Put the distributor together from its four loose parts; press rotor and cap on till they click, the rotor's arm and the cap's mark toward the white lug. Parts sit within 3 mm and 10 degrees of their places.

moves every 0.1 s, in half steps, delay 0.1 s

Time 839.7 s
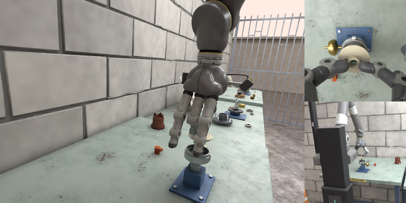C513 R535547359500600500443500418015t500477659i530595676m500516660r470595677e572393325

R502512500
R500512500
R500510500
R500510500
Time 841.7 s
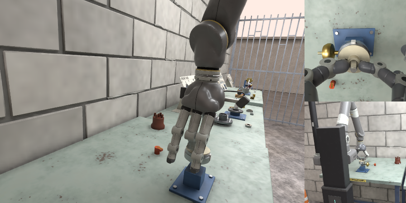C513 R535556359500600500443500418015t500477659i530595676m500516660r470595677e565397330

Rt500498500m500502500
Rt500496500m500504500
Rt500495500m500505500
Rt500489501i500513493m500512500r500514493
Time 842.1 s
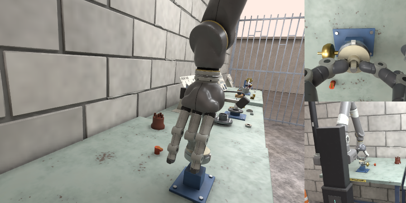C513 R535556359500600500443500418020t500475659i530595676m500518661r470595677e565397330

Rt500493500i500520489r500519490
Rt500496499i500520488r500518489
Ri500517488r500512491
R500486500i500511491r500510492
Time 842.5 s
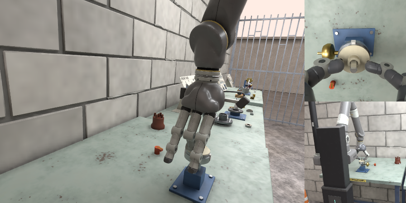C513 R535556359500600500443500418037t500468658i530614665m500529661r470612667e565397330

R500466502r500511491
R499452506i500504496
R494450511
R483470528500502498500i500502499
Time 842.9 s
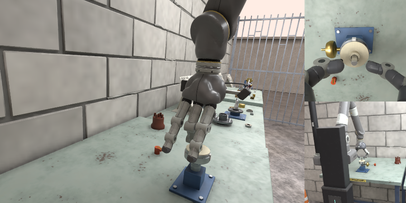C513 R534547360499600500443500418038t500468658i530623658m500529661r470624658e572393325

R472498544500504498500
R462524563500506500500e448530535
R456540574500506500500
R453548579500506500500
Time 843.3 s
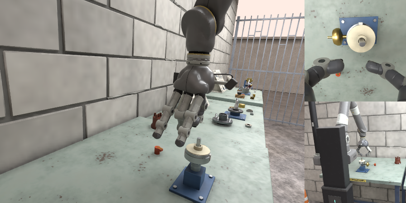C513 R528549371500600500440500420038t500468658i530625657m500529661r470624657e563399333

R452550583500508500500
R452548583502508502500
R451548580502508502500
R457550570500508502500
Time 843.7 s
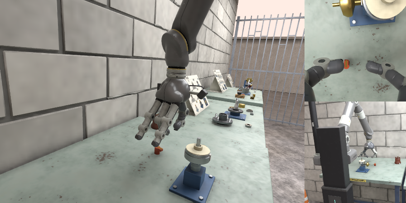C513 R517560389501600499436500423038t500468658i530625657m500529661r470624657e550412346

R464552563
R476548542502502502500
R490540518
R497526505
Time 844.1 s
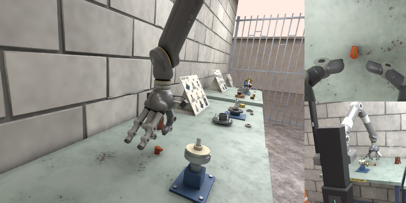C513 R511571401501600499433500426038t500468658i530625657m500529661r470624657e544423355

hold
hold
hold
R498514498
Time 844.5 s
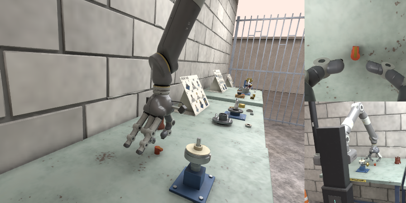C513 R510573401500600500433500426038t500468658i530625657m500529661r470624657e544423355

R498530498
R500542498
R500544500
R500536500
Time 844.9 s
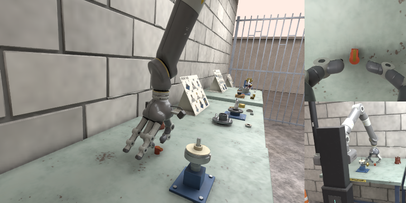C513 R510581401500600500433500426038t500468658i530625657m500529661r470624657e541429359

R500524500
R500510500
hold
hold
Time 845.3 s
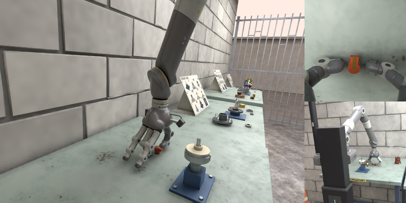C513 R510585401500600500433500426038t500468658i530625657m500529661r470624657e540431360

hold
R500502500t500505500m500495499
Rm500494499
Rt500505500
Rt500503500m500495500
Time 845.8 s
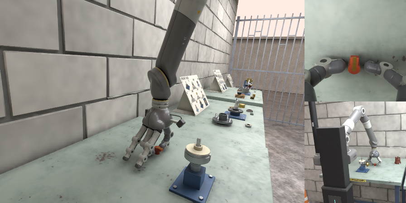C513 R510585401500600500433500426029t500472658i530625657m500525660r470624657e540432360

Rt500503500m500495500
Rm500495500
Rt500503500m500495500
Rt500504500m500495500
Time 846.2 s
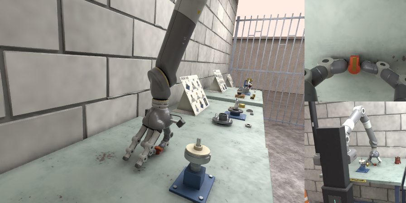C513 R510585401500600500433500426021t500475658i530625657m500519660r470624657e540431360

Rt500504500m500495500
Rt500504500m500495500
R500496500t500503498i500498501m500495497r500498502
R502478498t500506495i500495505m500489493r500493506e501484487
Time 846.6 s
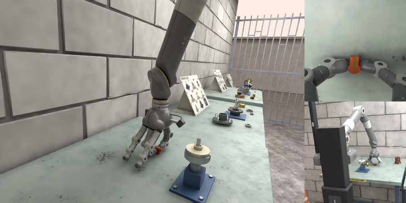C513 R510584401500600500433500426016t500477658i530623658m500516660r470624658e540431360

R503454495t500509494i500493506m500484490e509466476
R516436476500498500500i500492506r500492506
R529426453500494500500t500510496i500492506m500484492r500492506
R538422435500490500500i500492506r500492506
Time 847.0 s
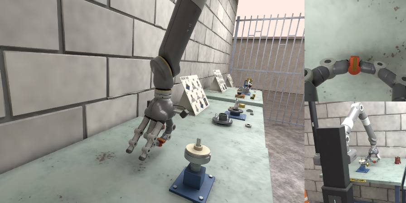C513 R514570394499600501436500423014t500478657i530614665m500515659r470614666e546419352

R544424426500488498500i500492505m500484492r500492505
R547424421498488498500i500492505r500492505
R549424420498488498500i500492505r500492505
R551428420500488498500i500492505r500492505
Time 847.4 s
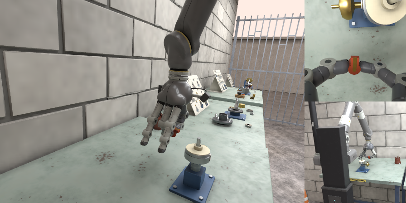C513 R523555379499600501442500418014t500479657i530606670m500516659r470606671e559402338

R551434418500488498500i500492505r500492504
R547454423498490498500
R541480432498494498500
R526506456m500483491r500496501
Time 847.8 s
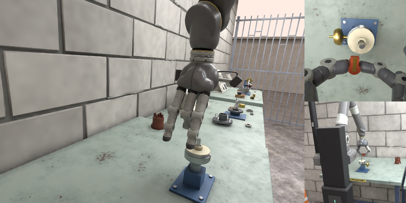C513 R534544362499600501448500414014t500479657i530599675m500516659r470598675e574392325

R512522479
R505518493
R502508498498500498500
hold
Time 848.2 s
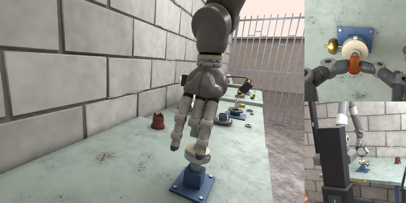C513 R535548359500600500449500414013t500478657i530598675m500515659r470594676e572393325

hold
hold
R500502500
R500506498500498500500
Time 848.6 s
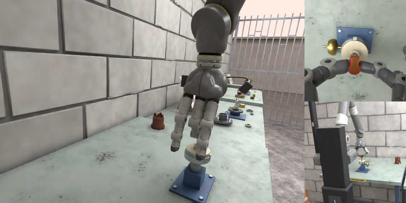C513 R535548359500600500449500414013t500478657i530598675m500515659r470594676e572393326

R498508498
R498508500
R500510500
R500510500
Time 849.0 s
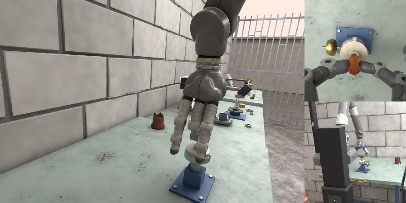C513 R535550359500600500449500414013t500478657i530598675m500515659r470594676e570394327

R500510500
R500510500
R500510500
R500510498
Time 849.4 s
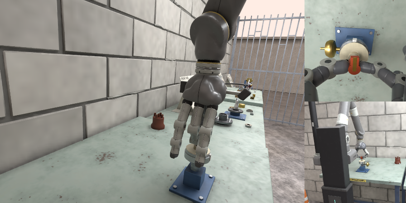C513 R535553359500600500449500414013t500478657i530598675m500515659r470594676e568395328

R500510498
R500510498
R500510498
R500510498
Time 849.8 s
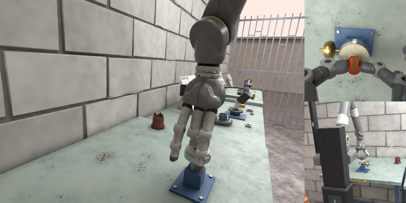C513 R535554359500600500449500414013t500478657i530598675m500515659r470594676e567396330

R500510498
R500500500
hold
hold
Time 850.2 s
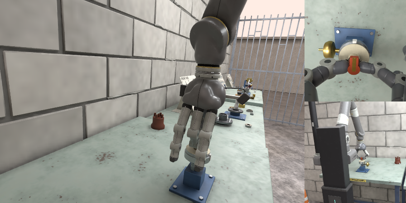C513 R535554359500600500449499414014t500478657i530598675m500515659r470594676e567396330

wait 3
R500500498t500507497m500488494
Rt500502499m500495498
Rt500499500m500501500
Rt500498500m500502500
R500500500t500497500m500503500
Rt500496500m500504500
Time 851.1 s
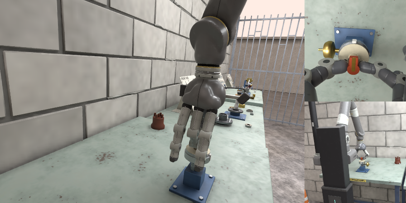C513 R535554359500600500449500414018t500475658i530598675m500517659r470594676e567396330

Rt500489501i500513492m500513500r500514493
Rt500491501i500519488m500512501r500517491
Rt500496500i500520487m500509501r500521488
Rt500497500i500514490m500506501r500515490
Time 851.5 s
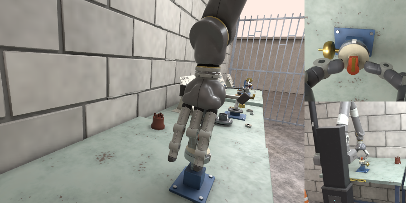C513 R535554359500600500449500414038t500467658i530615665m500528660r470610668e567396329

R500486500t500494505i500509493m500512510r500512491
R500464500t500487515i500505495m500515517r500509493
R500448508t500484517i500503497m500512514
R496444521i500502498m500509509r500504497
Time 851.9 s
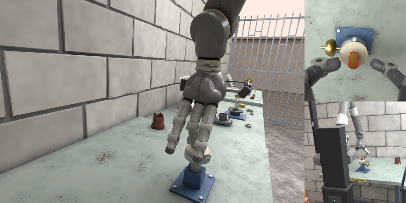C513 R535546360500600500449500414068t500453672i530623658m500545675r470624658e573393326

R491458545
R484484573t500496503i500501499m500503502
R479504596500502500500t500500499
R477512607t500502499
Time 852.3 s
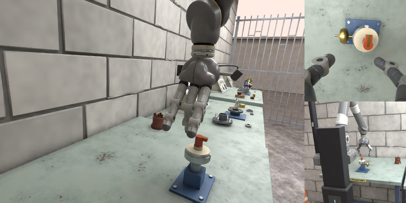C513 R532542374500600500449500414077t500447677i530624657m500548678r470625657e572394330

R477514609500504500500
R477512609
R478512611502502500500
R478514611502502500500
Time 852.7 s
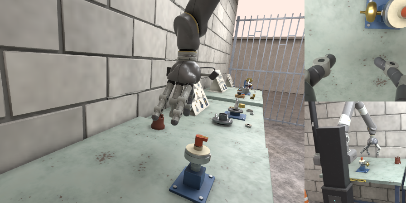C513 R527545399500600499447499415076t500449676i530624657m500548678r470625657e564403345

R478514611502502502500e469546557
R478512611502504502500
R477512609
R480514610
